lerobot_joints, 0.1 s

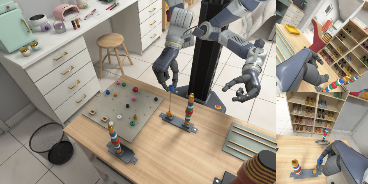R joints -49 44 24 88 -32 -87 47, 561 42 199, 15 34 -93, 91 -42 0, 7, tips 15 30 124, 15 60 126, 7 45 65, -10 42 58, -21 41 52. L joints 90 -35 -42 118 57 -54 0, 473 235 174, 78 -60 -18, -61 -79 0, 21, tips 16 -21 125, 15 -72 125, 7 -44 74, -10 -40 66, -22 -39 60. Torso joints 555. Base. Camera 992 237 652, -55 -45 -71, -55 83 -9
{"right_j1.pos": -48.9, "right_j2.pos": 44.0, "right_j3.pos": 23.8, "right_j4.pos": 88.3, "right_j5.pos": -31.8, "right_j6.pos": -87.0, "right_j7.pos": 46.9, "right_grip.pos": 8, "right_thumb_x.pos": 15.1, "right_thumb_y.pos": 30.4, "right_thumb_z.pos": 124.3, "right_index_x.pos": 15.5, "right_index_y.pos": 60.4, "right_index_z.pos": 125.5, "right_middle_x.pos": 6.5, "right_middle_y.pos": 44.9, "right_middle_z.pos": 64.7, "right_ring_x.pos": -10.4, "right_ring_y.pos": 41.8, "right_ring_z.pos": 57.9, "right_little_x.pos": -21.4, "right_little_y.pos": 41.3, "right_little_z.pos": 52.5, "left_j1.pos": 89.5, "left_j2.pos": -35.3, "left_j3.pos": -41.9, "left_j4.pos": 117.6, "left_j5.pos": 57.4, "left_j6.pos": -53.7, "left_j7.pos": -0.2, "left_grip.pos": 22, "left_thumb_x.pos": 15.5, "left_thumb_y.pos": -21.3, "left_thumb_z.pos": 124.7, "left_index_x.pos": 15.3, "left_index_y.pos": -71.6, "left_index_z.pos": 125.2, "left_middle_x.pos": 6.7, "left_middle_y.pos": -43.7, "left_middle_z.pos": 73.6, "left_ring_x.pos": -10.0, "left_ring_y.pos": -40.0, "left_ring_z.pos": 66.2, "left_little_x.pos": -21.7, "left_little_y.pos": -38.9, "left_little_z.pos": 59.7, "t1.pos": 555.5, "forward.pos": 0.0, "left.pos": 0.0, "turn_left.pos": 0.0}

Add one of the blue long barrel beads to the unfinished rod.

{"right_j1.pos": -49.1, "right_j2.pos": 42.4, "right_j3.pos": 24.1, "right_j4.pos": 88.2, "right_j5.pos": -31.3, "right_j6.pos": -85.6, "right_j7.pos": 47.6, "right_grip.pos": 0, "right_thumb_x.pos": 16.0, "right_thumb_y.pos": 38.5, "right_thumb_z.pos": 122.3, "right_index_x.pos": 16.5, "right_index_y.pos": 53.3, "right_index_z.pos": 123.2, "right_middle_x.pos": 6.5, "right_middle_y.pos": 44.9, "right_middle_z.pos": 64.7, "right_ring_x.pos": -10.6, "right_ring_y.pos": 42.1, "right_ring_z.pos": 57.5, "right_little_x.pos": -20.9, "right_little_y.pos": 41.2, "right_little_z.pos": 52.4, "left_j1.pos": 89.6, "left_j2.pos": -35.3, "left_j3.pos": -41.9, "left_j4.pos": 117.6, "left_j5.pos": 57.3, "left_j6.pos": -53.7, "left_j7.pos": -0.1, "left_grip.pos": 22, "left_thumb_x.pos": 15.7, "left_thumb_y.pos": -20.6, "left_thumb_z.pos": 124.8, "left_index_x.pos": 15.3, "left_index_y.pos": -71.5, "left_index_z.pos": 125.2, "left_middle_x.pos": 6.6, "left_middle_y.pos": -43.6, "left_middle_z.pos": 73.3, "left_ring_x.pos": -10.1, "left_ring_y.pos": -40.0, "left_ring_z.pos": 65.7, "left_little_x.pos": -21.5, "left_little_y.pos": -38.8, "left_little_z.pos": 59.7, "t1.pos": 555.5, "forward.pos": 0.0, "left.pos": 0.0, "turn_left.pos": 0.0}
